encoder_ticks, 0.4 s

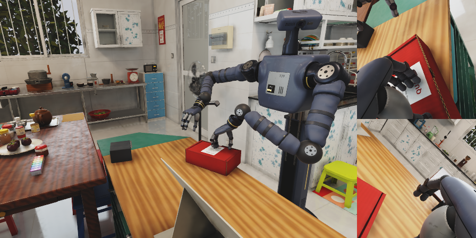R joints 46 76 -72 127 14 -33 65, 493 -238 893, 35 14 -93, 86 35 37, 77, tips 15 0 124, 23 93 126, 7 93 125, -10 40 66, -21 39 59. L joints 30 13 -56 114 31 -83 7, 393 -67 829, -1 4 -100, -49 87 5, 52, tips 15 -13 125, 21 -80 125, 4 -80 125, -12 -81 122, -27 -83 109. Torso joints 678. Base. Camera 1054 769 1299, -42 -86 -29, -89 45 -3
2572,2916,1225,3495,2203,1677,2783,77,15,0,124,23,93,126,7,93,125,-10,40,66,-21,39,59,2390,2194,1409,3345,2400,1105,2127,52,15,-13,125,21,-80,125,4,-80,125,-12,-81,122,-27,-83,109,678,0,0,2048

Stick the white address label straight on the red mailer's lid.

2573,2916,1225,3496,2203,1677,2782,78,15,0,124,23,93,126,7,93,125,-10,40,65,-21,39,60,2404,2187,1413,3357,2410,1075,2137,53,15,-13,125,21,-80,126,4,-81,125,-12,-81,122,-27,-83,110,678,0,0,2048
